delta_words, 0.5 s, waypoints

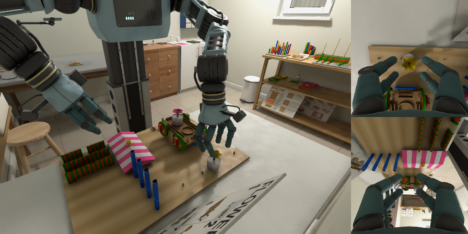R -193 235 380, 45 86 26, -56 4 83, 28, tips 18 -22 131, 19 22 131, -19 22 131, -19 -22 131. L 116 334 402, 11 98 -15, -80 0 -60, 48, tips 19 32 130, 19 -32 131, -19 -32 131, -19 32 131. Base. Camera 429, 0 51 86, 100 0 0

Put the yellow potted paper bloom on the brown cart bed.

R right 0i500500499m500500500r500501500 L down 58 near 3 tipnear 1 cw 1 open 1i500500500m500500500r500501500 B500500500
